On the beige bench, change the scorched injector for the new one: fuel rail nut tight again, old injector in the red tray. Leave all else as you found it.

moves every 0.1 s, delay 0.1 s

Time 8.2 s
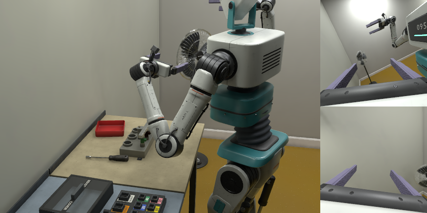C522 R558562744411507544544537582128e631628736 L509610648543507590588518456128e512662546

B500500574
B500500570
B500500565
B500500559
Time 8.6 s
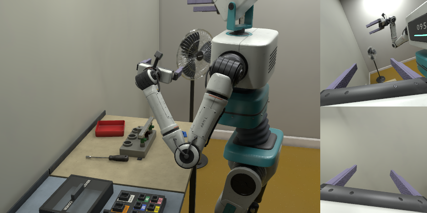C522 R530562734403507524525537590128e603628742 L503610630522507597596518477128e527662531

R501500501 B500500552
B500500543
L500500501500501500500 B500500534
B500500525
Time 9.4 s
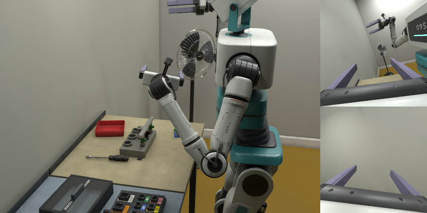C522 R508562721400507505507537593128e581628742 L500610613504507600598518494128e541662522

hold
hold
hold
R497504499501499499460 L499501502497500501460
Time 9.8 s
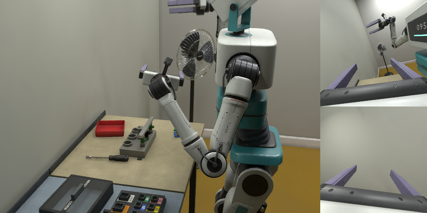C522 R508562721400507505507537593128e581629742 L500610613505507600598518494128e540662522

R492510498502497498460 L497502504494500502460
R484520496504494496460 L494504507489501504460
R477528494506490494460 L491506510484501506500
R470537491509486492460 L489507513481502508460
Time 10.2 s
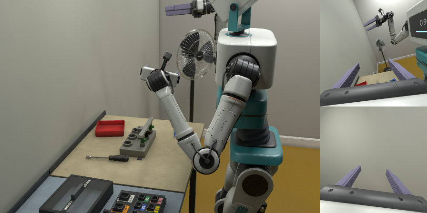C522 R502570719401513497501531595082e580634739 L498612616505523597597522490088e529656520

R466545488511483491462 L488510515478503509460
R466549485512479490500 L486513516476503509460
R469551483513476490500 L484516516475504509460e454461522
R475552482514473491500 L482521517474505509500
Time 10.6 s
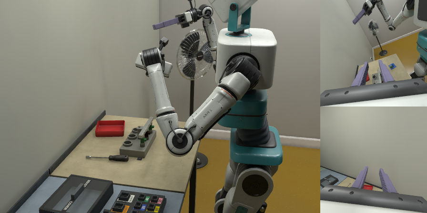C522 R487591713409530471475515595044e580639736 L492617623505556583592529475019e508639525

R481552480514471492500e491499499 L482526518473506509500
R489553479513470493500e489500498 L482533518472507508500e470461532
R497555477511470494500e489503497 L482539518472508508500e476461531
R504557478510471496500 L483545516473508507500e481464529
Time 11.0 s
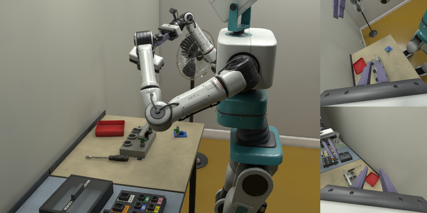C522 R482614704433547442436504577044e576639735 L484632631503585552585525454018e495622539

R509558478508473497500 L484550514475508506500e488476533
R513557479506476498500 L486553512478507504500e493484533
R515557480505478499500 L489554511480507503500e496488533
R517556481504480499500 L490553509483506503500
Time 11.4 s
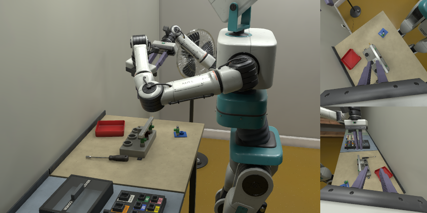C522 R487640694460555427412500548044e575644731 L478654636501598519578511438018e491613554

R517554483503482499500 L492551508485506502500
R515547486502485499500 L495545505489504501500
R513538489501489499500 L498536503493503501500
R509525492501493500500 L499525501
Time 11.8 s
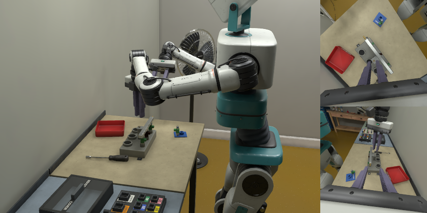C522 R493660688478557421404500527044e577649727 L475673638500600500573500432018e492615565

R505514496501496500500 L500514502
R502506499 L500507501500500500500
R501503499500499500500
L500501500
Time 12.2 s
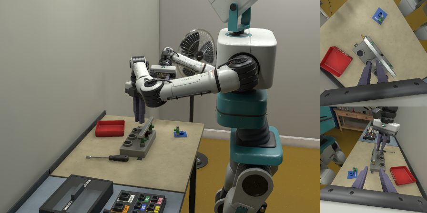C522 R495664687481557420403500523044e577650726 L475677639500600500573500432018e493617566

hold
hold
hold
L499504498
L498508497
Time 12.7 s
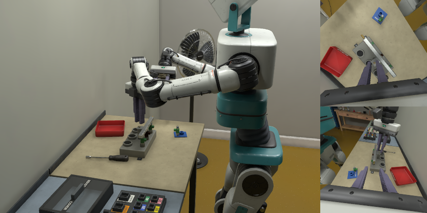C522 R495664687481557420403500523044e577650726 L475678639500600500573500432018e493617566

L498510497
L499509498
L500508499500499500500
L500507500
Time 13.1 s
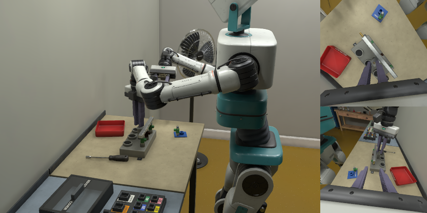C522 R495664687481557420403500523044e577650726 L474682637500600500573500432018e493619565

L500504500
hold
L500501500500500500482
hold
hold
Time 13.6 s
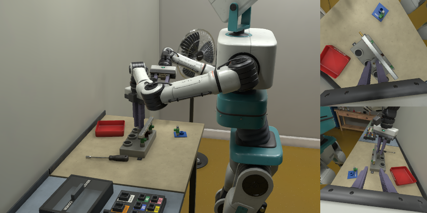C522 R495664687481557420403500523044e577650726 L474683637500600500574500432018e493619565

hold
hold
hold
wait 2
L500500501500495500500
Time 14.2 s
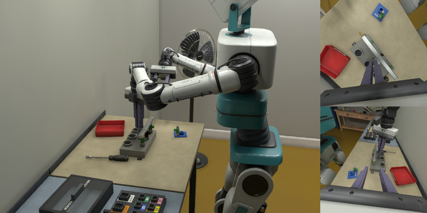C522 R495664687481557420403500523044e577650726 L474683637500600500574500432007e493619565

L500500501500488500500
L500500501500478500500
L499500501500470500500
L499500501500460500500
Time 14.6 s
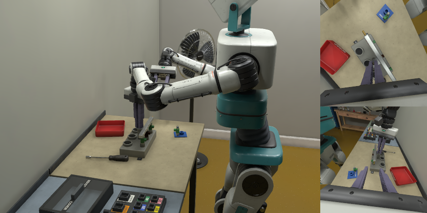C522 R495664687481557420403500523044e577650726 L474683637500600500587500451007e494620565

L499500501500451500500e504509502
L499500501500447500500
L499500501500446500500
L499500501500446500500
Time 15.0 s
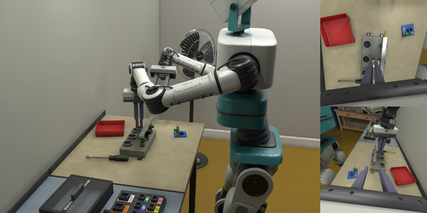C522 R495664687481557420403500523044e577650726 L474683637501600500598499521007e495624566

L499500501500446501500
L499500501500446501500e505512504
L499500501500446500500
L499500501500446500500
